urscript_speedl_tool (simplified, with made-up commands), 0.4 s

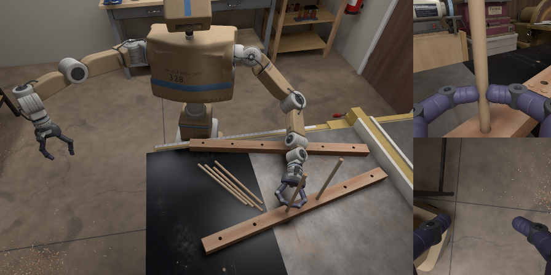R -620 843 660, 14 96 -25, -97 9 -21, 65, tips 0 -41 146, 0 41 147. L 291 901 445, -31 7 -95, -95 1 31, 4, tips 0 11 129, 0 -10 130. Base. Camera 987, -1 75 66, 100 2 0

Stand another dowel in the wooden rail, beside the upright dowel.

right: speedl(in_tool([0.001, -0.001, -0.001, 0.00, 0.00, 0.00]), a=5)
right: rq_move(122)
right: set_thumb([0.000, 0.000, 0.000])
right: set_index([0.000, 0.000, 0.000])
left: speedl(in_tool([0.010, -0.001, -0.002, 0.00, 0.00, 0.00]), a=5)
left: rq_move(255)
left: set_thumb([0.000, 0.000, 0.000])
left: set_index([0.000, 0.000, 0.000])
set_base([0.000, 0.000, 0.000])
